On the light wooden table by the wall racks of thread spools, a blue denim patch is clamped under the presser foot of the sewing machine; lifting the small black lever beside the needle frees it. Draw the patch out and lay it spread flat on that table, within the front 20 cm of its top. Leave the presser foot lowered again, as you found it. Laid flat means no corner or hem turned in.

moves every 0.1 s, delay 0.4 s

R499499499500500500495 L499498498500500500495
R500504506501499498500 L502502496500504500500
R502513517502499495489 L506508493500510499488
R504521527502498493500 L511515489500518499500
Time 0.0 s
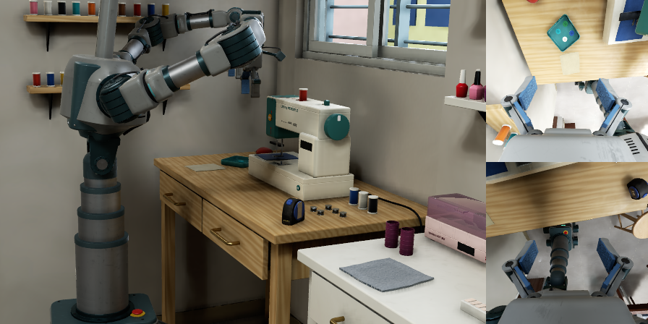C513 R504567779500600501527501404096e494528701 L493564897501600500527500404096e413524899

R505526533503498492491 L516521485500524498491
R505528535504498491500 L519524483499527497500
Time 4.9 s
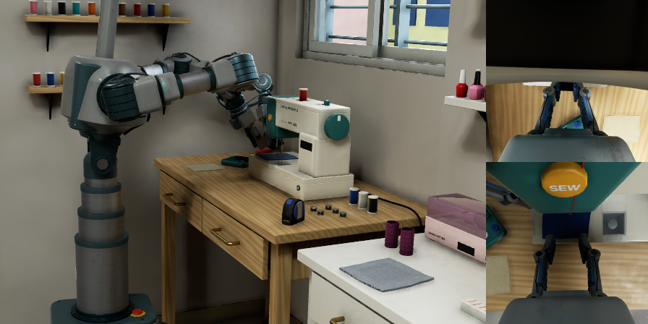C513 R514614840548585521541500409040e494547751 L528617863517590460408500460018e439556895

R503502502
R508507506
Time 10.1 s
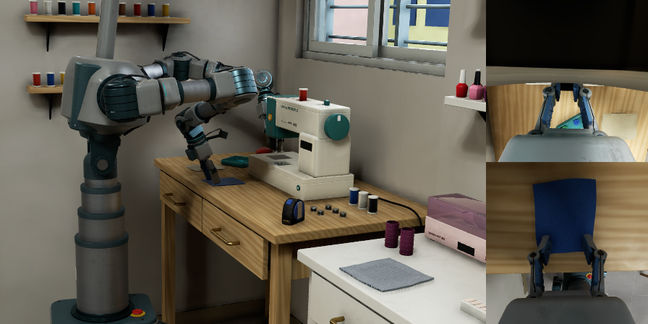C513 R476642825537591516540500408053e494558755 L528615863517590460408500460018e439555896

R498471498
R497464498
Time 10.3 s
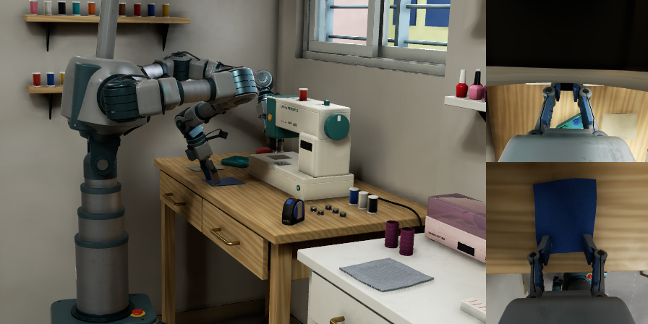C513 R476642825537591516540500408053e494558755 L528615863517590460408500460018e439555896

R496462498
R496463498
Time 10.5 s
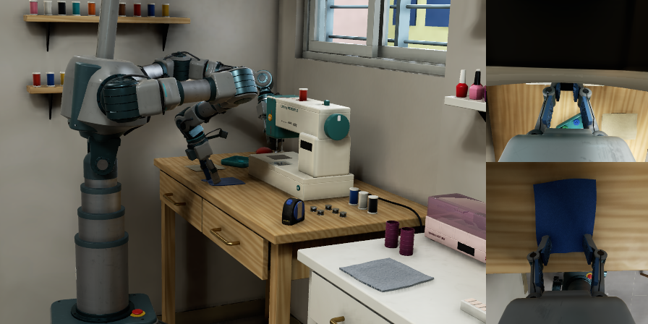C513 R476641825537591516540500408053e494557755 L528615863517590460408500460018e439555896

R497468498
R498476498
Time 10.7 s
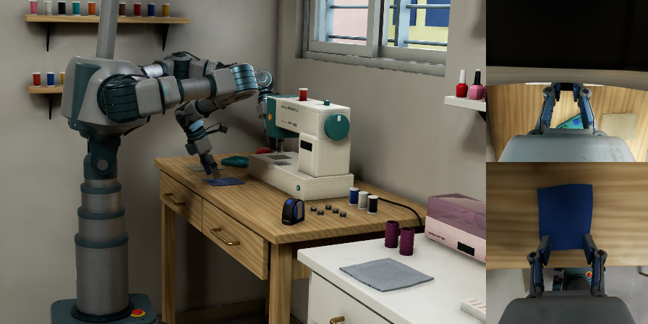C513 R476635825537591516540500408054e494554754 L528615863517590460408500460018e439555896

R498487498
hold
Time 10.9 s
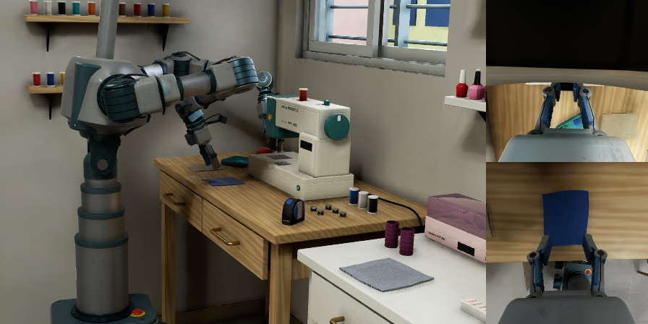C513 R475627824537591516540500409054e494549752 L528615863517590460408500460018e439555896

hold
L498501499
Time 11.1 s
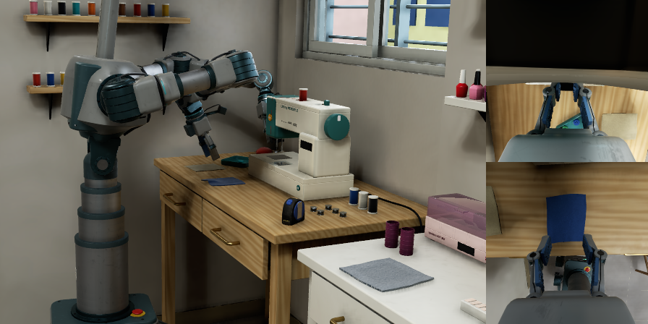C513 R475620824537591516540500409054e494545751 L528615863517590460408500460018e439555896

L498506499
L498511499
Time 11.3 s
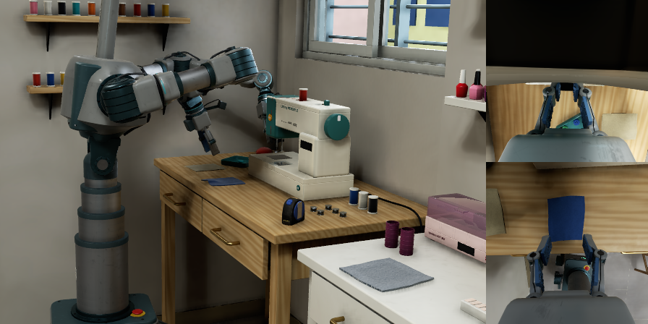C513 R474617824537591516540500409054e494543750 L528615863517590460408500460018e439555896

L498512499
L498508499
R499498499
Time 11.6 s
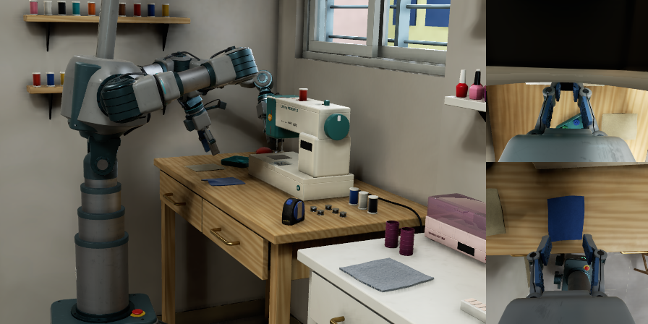C513 R474617824537591516540500409054e494543750 L528615863517590460408500460018e439555896

hold
hold
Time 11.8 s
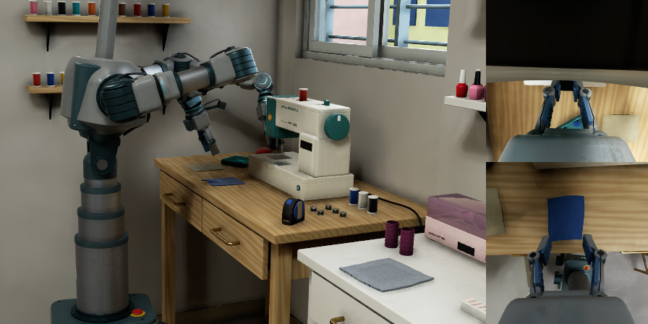C513 R474617824537591516540500409054e494543750 L528617863517590459408500460018e439557896

L498500499501500500528
hold
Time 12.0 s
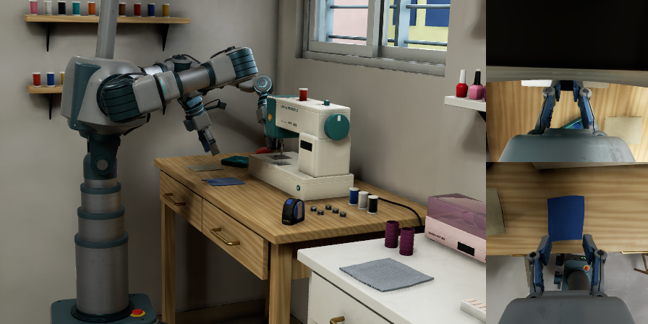C513 R474617824537591516540500409054e494543750 L528619863517590459408500460018e439558896

hold
hold
hold
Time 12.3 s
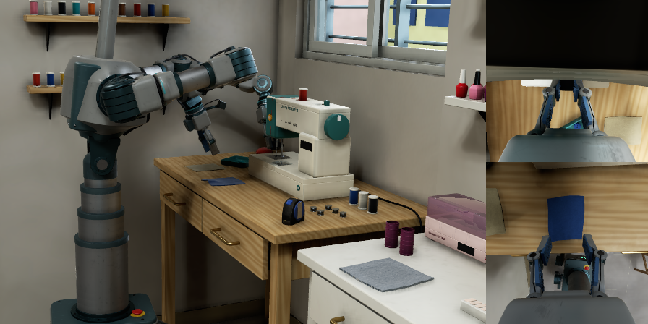C513 R474617824537591516540500409054e494543750 L528619863517590459408500460018e439558896

hold
L498494500
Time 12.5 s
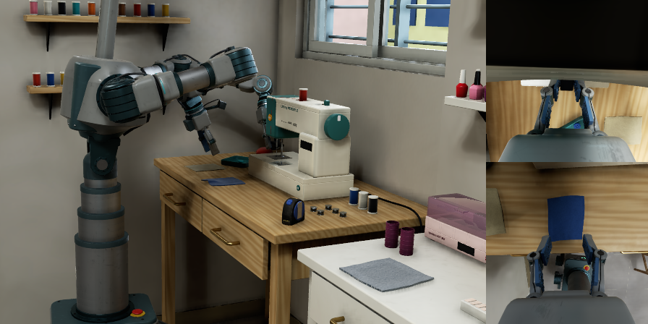C513 R474617824537591516540500409054e494543750 L528619863517590460408500460024e439558896

L497486504e498495500
L494478509e494489502
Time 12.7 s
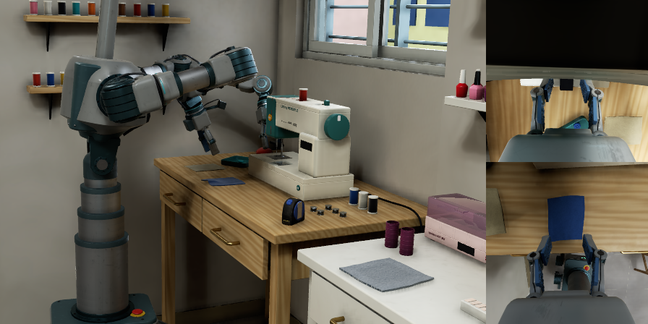C513 R474617824537591516540500409054e494543750 L528620863517590460408500460046e439558896

L491471513
L488468516
L486466518
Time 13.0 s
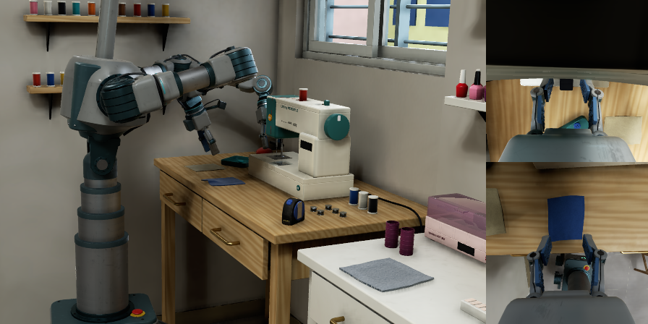C513 R474617824537591516540500409054e494543750 L527619863517590460408500460046e439558896

L486470517
L489476513500500500500
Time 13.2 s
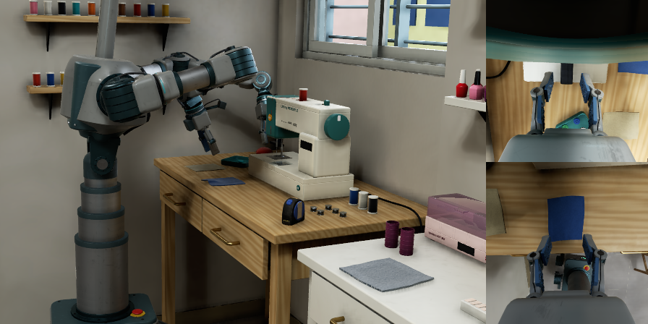C513 R474617824537591516540500409054e493543750 L526615865518590460408500460046e437555897

L493484507
L497492503
